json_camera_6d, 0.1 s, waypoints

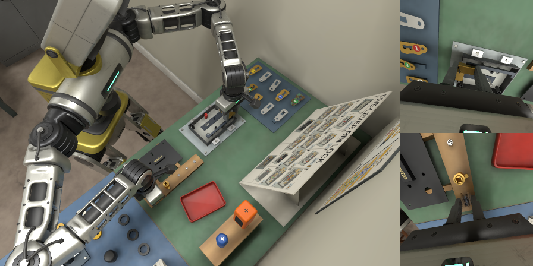R -151 204 894, 7 47 88, 66 64 -39, 22. L 112 -70 989, 5 46 88, -74 61 -28, 38. Base. Camera 896, -6 -47 -88
{"right": {"position": [-0.151, 0.204, 0.894], "rotation": [0.745, -0.610, 0.270, 0.663, 0.637, -0.392], "gripper": 0.022}, "left": {"position": [0.112, -0.070, 0.989], "rotation": [0.668, 0.642, -0.376, -0.742, 0.610, -0.278], "gripper": 0.038}, "base": [0.000, 0.000, 0.000]}

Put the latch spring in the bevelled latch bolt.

{"right": {"position": [-0.151, 0.205, 0.894], "rotation": [0.740, -0.615, 0.274, 0.670, 0.632, -0.390], "gripper": 0.022}, "left": {"position": [0.115, -0.066, 0.997], "rotation": [0.668, 0.642, -0.376, -0.742, 0.609, -0.279], "gripper": 0.032}, "base": [0.000, 0.000, 0.000]}
